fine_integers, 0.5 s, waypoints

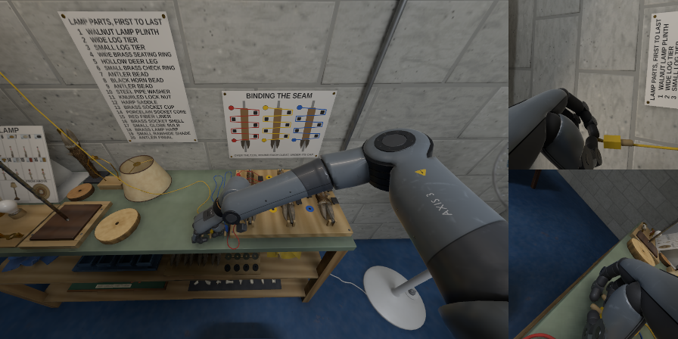R 428 150 739, 6 2 -100, -24 97 1, 4, tips 17 32 107, 25 60 109, 6 44 75, -13 40 67. L 533 561 1426, 69 59 -42, -71 45 -54, 0, tips 17 -39 108, 24 -50 109, 6 -44 69, -13 -41 61. Base. Head 0 40. Camera 135 0 1286, 77 0 -64, 0 -100 0
42839,14960,73935,-3663,30620,256,390,1735,3178,10726,2518,6047,10883,560,4390,7526,-1311,4038,6689,53307,56066,142646,-12467,15688,408,0,1702,-3919,10799,2418,-5003,10929,560,-4401,6930,-1330,-4104,6108,0,0,0,-15,6968

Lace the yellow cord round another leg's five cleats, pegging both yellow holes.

42853,14914,73830,-3667,30616,228,0,1720,3542,10643,2486,5609,10874,560,4390,7326,-1311,4038,6489,53413,55986,142636,-12467,15689,408,0,1818,-4281,10633,2417,-4618,10687,560,-4402,6919,-1317,-4131,6182,17,1,1,-24,6969
